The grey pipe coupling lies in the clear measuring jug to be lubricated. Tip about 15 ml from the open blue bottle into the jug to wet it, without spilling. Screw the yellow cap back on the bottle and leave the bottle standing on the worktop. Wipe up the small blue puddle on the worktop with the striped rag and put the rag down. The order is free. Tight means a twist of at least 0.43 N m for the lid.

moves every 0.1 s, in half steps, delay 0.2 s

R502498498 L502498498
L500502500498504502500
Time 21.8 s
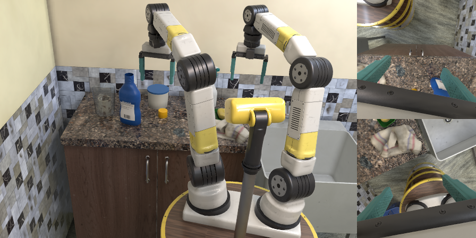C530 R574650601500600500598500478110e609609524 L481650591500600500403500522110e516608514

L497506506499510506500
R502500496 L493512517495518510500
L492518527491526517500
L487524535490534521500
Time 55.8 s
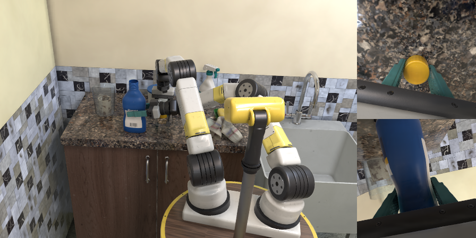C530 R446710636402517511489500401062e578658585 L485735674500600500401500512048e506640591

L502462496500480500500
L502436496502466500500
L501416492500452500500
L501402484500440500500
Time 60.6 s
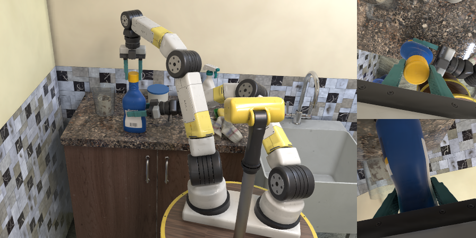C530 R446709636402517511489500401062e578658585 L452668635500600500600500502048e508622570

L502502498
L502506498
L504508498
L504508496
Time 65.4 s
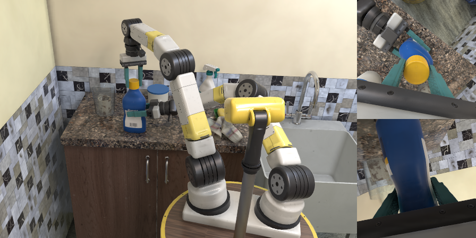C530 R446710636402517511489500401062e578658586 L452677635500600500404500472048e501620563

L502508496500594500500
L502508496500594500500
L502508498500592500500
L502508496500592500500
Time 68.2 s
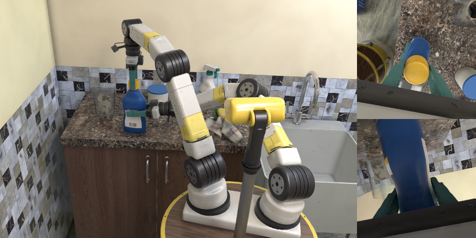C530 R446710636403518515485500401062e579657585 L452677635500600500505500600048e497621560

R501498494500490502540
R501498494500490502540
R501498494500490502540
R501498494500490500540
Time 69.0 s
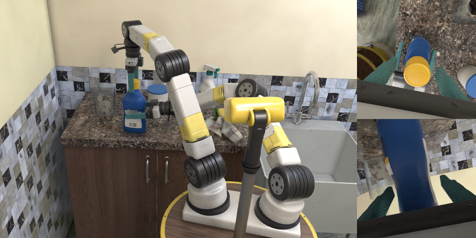C530 R446710636402518511489500401102e578657585 L452679635500600500510500600084e497620559

R502498496
R504496496 L502494498
R514492495 L504484498
R530486496 L504472498
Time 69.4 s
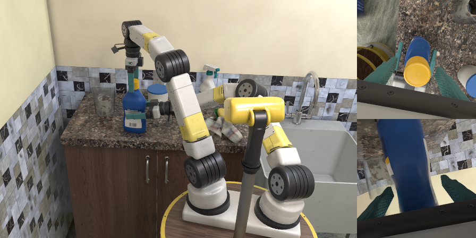C530 R446710636402517511489500401105e578658586 L452678635500600500510500599084e497620559

R554476494 L502450496
R572468492 L500432494
R582458491 L486432479
R584450491 L469444460
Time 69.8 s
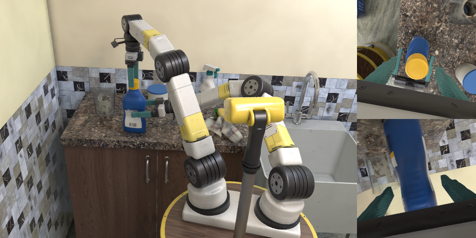C530 R454706636402517511489500401105e584654585 L452670635500600500510500599084e497621560

R578446492 L454464448
R567448490 L451482444
R552460494 L462492455
R534474495 L477494470
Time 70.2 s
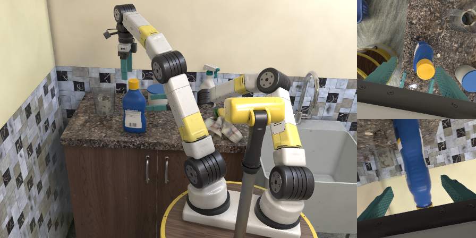C530 R471696634402517511489500401105e597642579 L444660627500600500510500599084e494622560

R516486497 L491498487
R506494498
hold
hold
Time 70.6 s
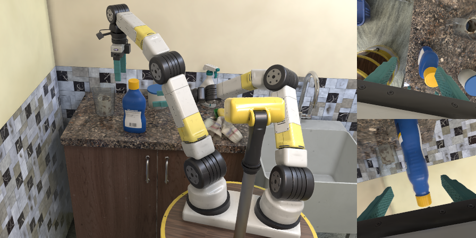C530 R477691634402518511489500401105e602637575 L440660622500600500510500599084e492622558

hold
hold
R502500498 L504498496
hold
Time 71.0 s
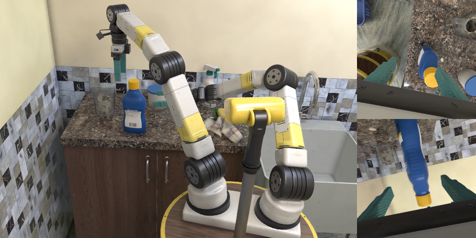C530 R477691634402517511489500401105e602637575 L440660622500600500510500599084e492622558

hold
hold
L502498496
hold
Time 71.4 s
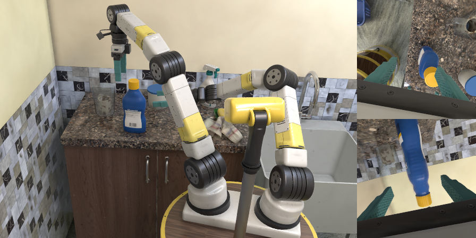C530 R477691634402517511489500401105e602637575 L440660622500600500510500599084e492622557

hold
hold
hold
hold
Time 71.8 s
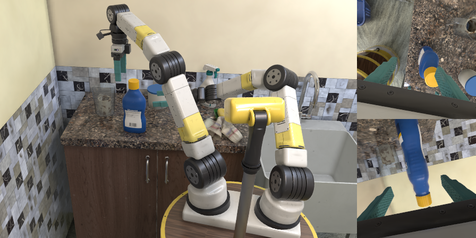C530 R477691634402517511489500401105e602637575 L440660622500600500510500599084e492621557

hold
hold
hold
hold
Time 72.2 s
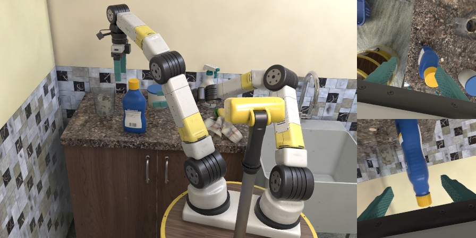C530 R477691634402517511489500401105e602637575 L440660622500600500510500599084e492621557

hold
hold
hold
hold
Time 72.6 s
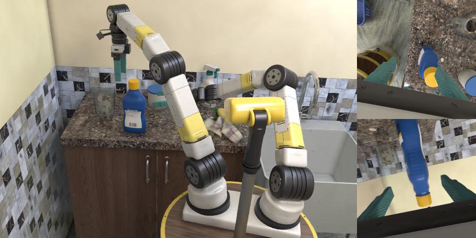C530 R477691634402517511489500401105e602637575 L440660622500600500510500599084e492622557

done
